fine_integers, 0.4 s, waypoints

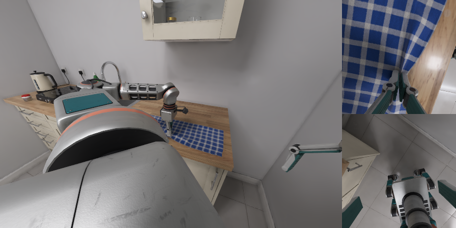R 416 43 1132, 0 0 -100, 0 -100 0, 144. L 302 579 929, 0 0 -100, -70 -72 0, 2. Camera 87 82 1392, 35 78 -51, 91 -41 0
41640,4350,113201,-31411,5,20,14389,30235,57878,92914,29063,-11843,-10,233

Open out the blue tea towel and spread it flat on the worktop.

41646,4381,113203,-31410,0,22,14400,31389,59079,96203,29064,-11790,16,376
